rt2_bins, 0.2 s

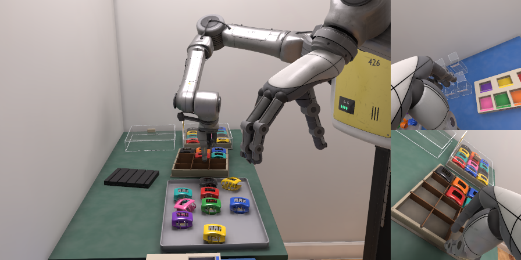R 427 -383 82, 3 5 -100, -42 -91 -6, 6, tips 16 35 134, 17 67 135, 7 48 80, -11 43 72. L 567 318 365, 0 0 -100, -100 0 0, 104, tips 9 10 133, 25 -112 135, 7 -113 135, -11 -113 131. Base. Camera 887 803 566, -32 -90 -29, -94 34 -2

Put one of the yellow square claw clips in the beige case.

0 143 174 128 126 130 130 240 128 128 128 128 128 128 128 128 128 128 128 128 128 128 128 128 128 128 0 128 128 128 128 128 128 128 128 128 128 128 128 128 128 128
